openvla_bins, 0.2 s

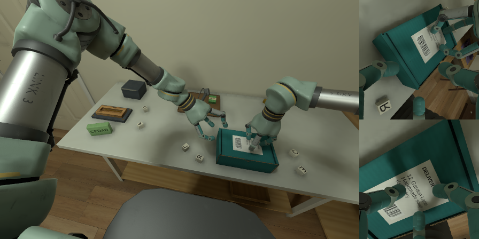R 300 93 579, 0 71 71, 36 66 -66, 42, tips 0 -29 147, 25 14 146, -25 14 146. L 140 35 557, 70 58 42, 69 -43 -58, 60, tips 0 38 146, 33 -19 146, -33 -19 146. Base. Camera 1373, 0 -71 -70

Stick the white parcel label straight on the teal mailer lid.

112 124 127 128 128 128 74 128 128 128 128 128 128 128 128 128 113 115 118 128 128 128 108 128 128 128 128 128 128 128 128 128 128 128 128
